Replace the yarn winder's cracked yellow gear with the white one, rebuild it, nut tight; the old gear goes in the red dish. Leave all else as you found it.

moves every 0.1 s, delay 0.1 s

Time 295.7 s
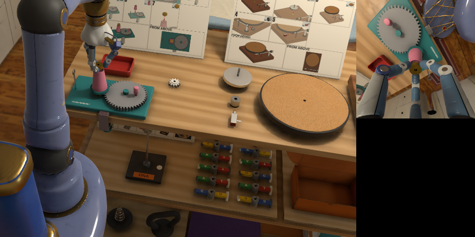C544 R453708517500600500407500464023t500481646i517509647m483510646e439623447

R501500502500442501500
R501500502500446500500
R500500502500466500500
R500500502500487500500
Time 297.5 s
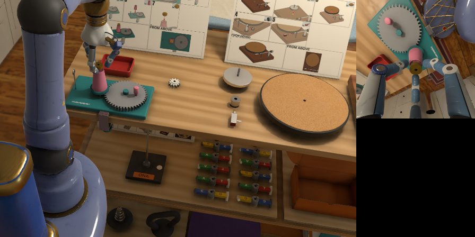C544 R453708517499600500400499491036t500474647i523513646m478513646e439623447

R501500502500555499500i499500500
R501501502500555500500
R500501502499555500500
R500501502499554500500
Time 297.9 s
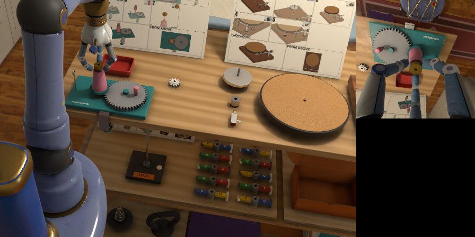C544 R453708517500600500417500556036t500474647i523513646m478513646e439623447

R501500502500554499500
R501500502500555499500
R500500502500555500500
R500501502499554500500
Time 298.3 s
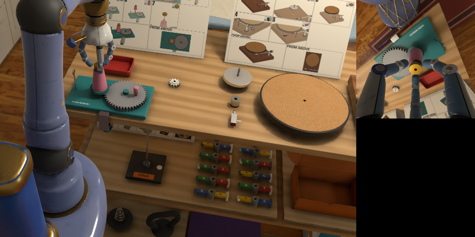C544 R453707517500600500482500598035t500474647i522513646m478513646e439623447

R501501501499554500500
R501501502500555500500
R500500502500555499500
R500500502500555499500
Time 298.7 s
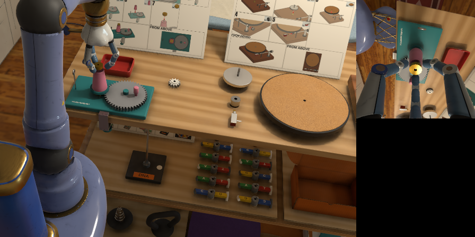C544 R453708517500600500557500582035t500474647i522513646m478513646e439623448

R501501502500555500500
R501501502500554500500
R500501502499554500500
R500500502499555499500
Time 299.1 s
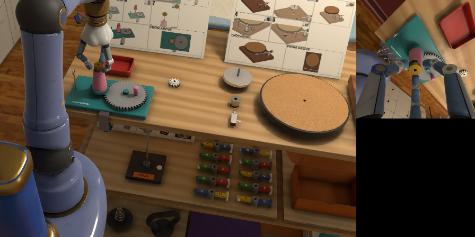C544 R453708517500600500598500518035t500474647i522513646m478513646e439623447

R501500502499555499500
R501500501500554499500
R500501502500554500500
R500501502500555500500
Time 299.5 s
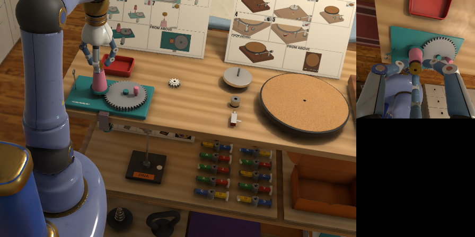C544 R453707517500600500576500435035t500474647i522513646m478513646e439623448

R500501502500551499500
R500500502500533499500
hold
hold
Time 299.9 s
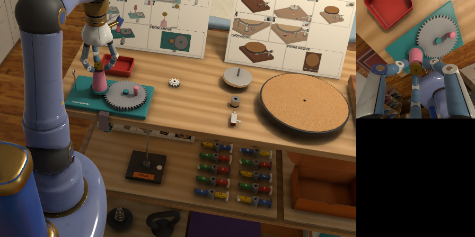C544 R453708517500600500529500404035t500474647i522513646m478513646e438623447

hold
R501501501t500505500i496498500m504498500
R501501501499499500500
Rt500505500i496498500
R501500502500498500500t500505500i496497500m504498500
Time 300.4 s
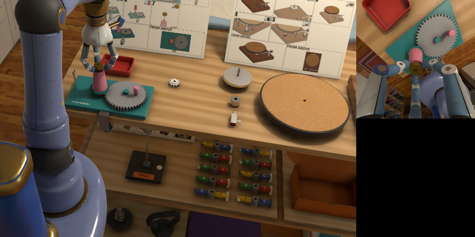C544 R453708517500600500528500404030t500478647i520512646m480511646e438623447

R501500502500497500500t500505500i496497500m504498500
R501501502500495501500t500500499i496497500m500500501
R501501502500487501500t500503499i498499499m502499499
R500501502500476500500t500506497i495497497m507496497
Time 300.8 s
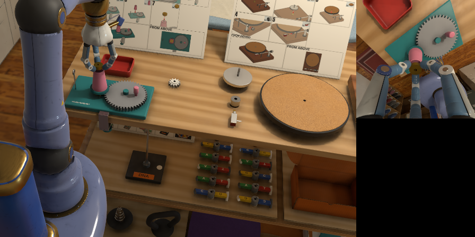C544 R453707517500600500532500405024t500480647i517510647m482510647e439623448

R500501502500461500500t500508497i493495496m510495495
R500500501500449500500t500508497
R501500501500444501500t500508497i492494496m510494495
R501500502500443501500t500509496i490494495m511494495
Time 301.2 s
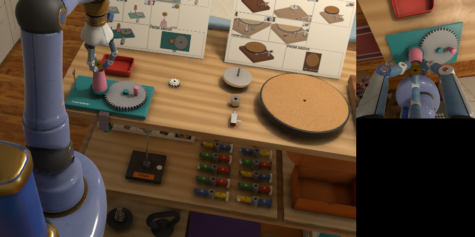C544 R453708517500600500575500433023t500481647i516510646m483510646e439623448

R501500502500442501500t500510496
R501500501501442501500i490494495
R501500501501443501500
R501500501500443500500
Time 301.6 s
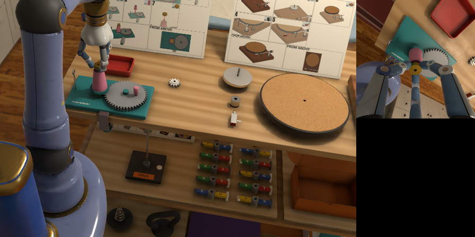C544 R453708517500600500600500510022t500481647i516510646m483510646e439623447

R501500502500442500500
R501500502500442500500
R501500502500443501500
R501500502500443501500
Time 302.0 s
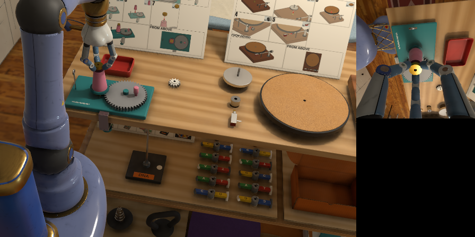C544 R453708517500600500560500580022t500481647i516509646m483510646e439623447

R501500502500442501500
R501500502500442500500
R501500502500443500500
R501500502500443500500
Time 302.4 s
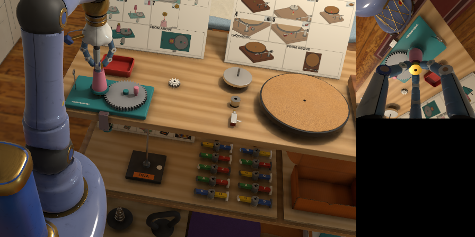C544 R453708517500600500482500598022t500481647i516509646m483510646e439623447

R501500502500442501500
R501500502500442501500
R501500502501443501500
R501500502501443500500m510492494
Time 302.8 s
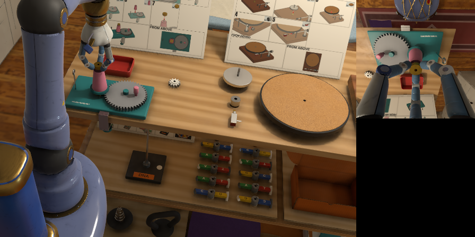C544 R453707517500600499415500553022t500481647i516510646m483510646e439623447

R501500502500442500500
R500500502500442500500
R501501502500443501500
R501501502500443501500
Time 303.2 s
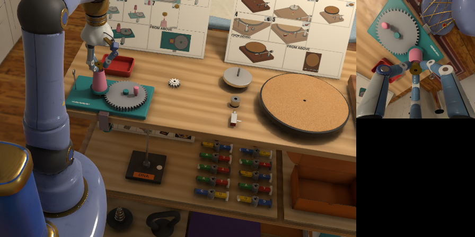C544 R453707517500600500404500473022t500481647i517510646m483510646e440623447

R500500502500442501500
R500499502501446500500
R500498502501465500500
R501497502
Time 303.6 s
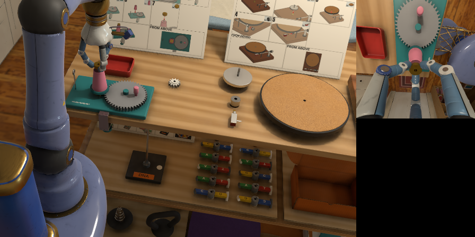C544 R453707517500600500453500412022t500481647i516510646m483510646e440623447

R501497502
hold
hold
hold
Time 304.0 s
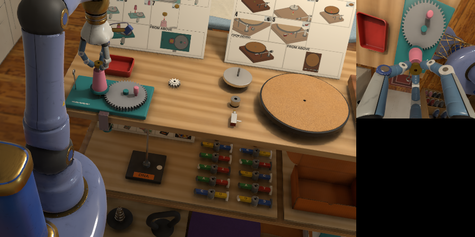C544 R453706517500600500464500407022t500481647i516510646m483510646e440622447

R500494502499505500500
R501486502499510500500
R506479506500514500500
R512477512500517500500
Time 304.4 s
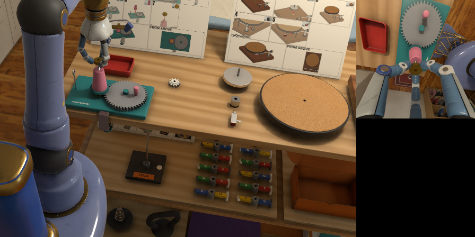C544 R453702517500600500455500410022t500481647i516510646m483510646e440622446

R519484519499518500500
R525494524499518500500
R528500526500518500500
R529501526500518500500e500501503
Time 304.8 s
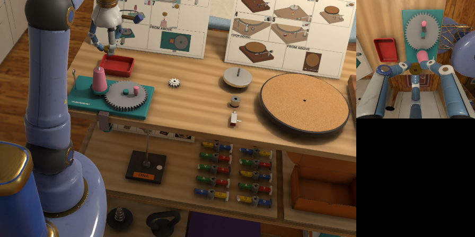C544 R461697525500600499434499425022t500481647i516510646m483510646e442624452

R528500526500518499500
R528500526500518499500
R529501526500518499500
R529503526501518500500
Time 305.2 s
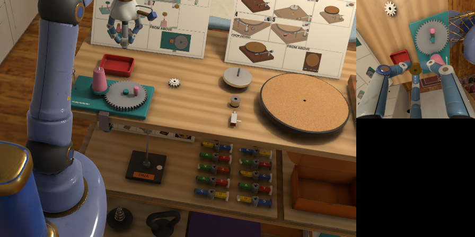C544 R473696535500600499417499445022t500481647i516510646m483510646e445629464

R528505527501518500500
R529507526500518499500
R528511525500518499500
R526515525501518499500
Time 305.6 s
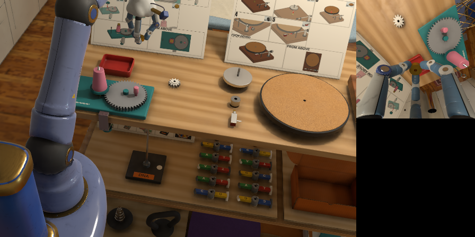C544 R484699545500600499405499468022t500481647i516510646m483510646e450637476

R524519523501518500500i489493494m509493495
R522523522500518500500
R520528519500518499500
R517531516500518499500
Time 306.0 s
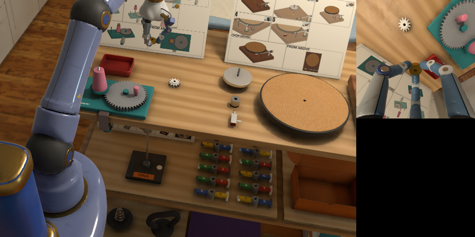C544 R493707553500600499400499494022t500481647i516509646m483510646e456647486

R513533512501518499500
R510534510501518500500
R505535508500518500500t500508497i491494496m509493496
R504536506500518500500t500509496i490494495m510493495
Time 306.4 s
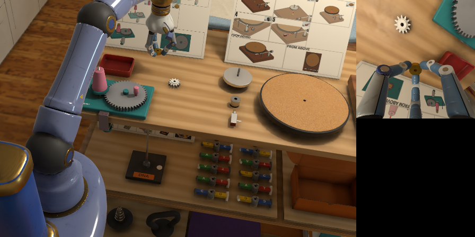C544 R497721556499600500402499520022t500481647i516509646m483510646e459654492

R502533504500514499500
R502528503500510499500
R502522503500506500500
R502516503
